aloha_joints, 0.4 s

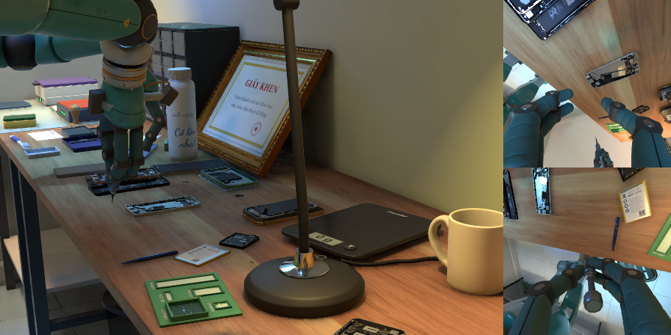R joints 98 100 -72 117 119 -70 118, 427 -279 143, -5 36 -93, 13 -92 -36, 4, tips 0 -11 145, 12 10 146, -12 11 146. L joints 100 39 -57 76 -78 88 24, 533 -6 119, -24 -39 -89, 84 -54 0, 40, tips 0 29 146, 12 -28 146, -12 -27 147. Torso joints 384. Base. Camera 172 -1256 391, 43 87 -25, 90 -45 -2
[1.749, 0.686, -0.988, 1.319, -1.354, 1.542, 0.421, 0.31, 0.000, 0.029, 0.146, 0.012, -0.028, 0.146, -0.012, -0.027, 0.147, 1.710, 1.743, -1.258, 2.038, 2.076, -1.230, 2.059, 0.03, 0.000, -0.011, 0.145, 0.012, 0.010, 0.146, -0.012, 0.011, 0.146, 0.384, 0.000, 0.000, 0.000]

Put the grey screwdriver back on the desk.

[1.640, 0.836, -0.902, 1.539, -1.320, 1.386, 0.700, 0.32, 0.000, 0.029, 0.146, 0.012, -0.028, 0.147, -0.012, -0.028, 0.147, 1.701, 1.613, -1.231, 2.068, 2.091, -1.111, 2.193, 0.00, 0.000, 0.010, 0.134, 0.012, -0.005, 0.139, -0.012, -0.007, 0.138, 0.384, 0.000, 0.000, 0.000]
